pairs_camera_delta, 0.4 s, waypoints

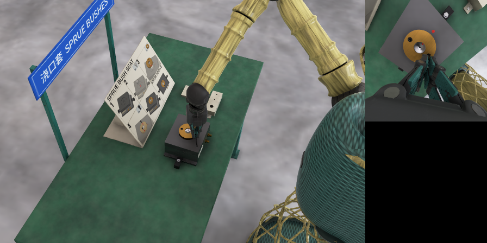R 53 41 1689, -2 62 78, 100 -5 6, 4. Camera 1477, 2 -62 -78

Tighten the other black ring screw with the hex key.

position x=-4 y=+0 z=+1 rotation rx=-0.3 ry=+8.5 rz=+11.2 grip=-4
